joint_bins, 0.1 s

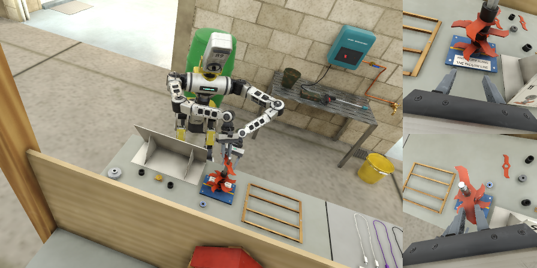R joints 95 -1 -78 60 -115 84 51, 605 50 251, 50 7 -87, 14 -99 0, 22. L joints 96 44 -119 110 -145 38 75, 537 120 86, 66 -31 -68, -43 -90 0, 60. Torso joints 353. Base. Camera 1456 -336 1169, -72 19 -66, 10 98 18

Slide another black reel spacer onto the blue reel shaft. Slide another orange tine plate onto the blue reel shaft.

123 129 125 130 125 124 131 0 128 128 128 128 128 128 128 140 128 128 128 128
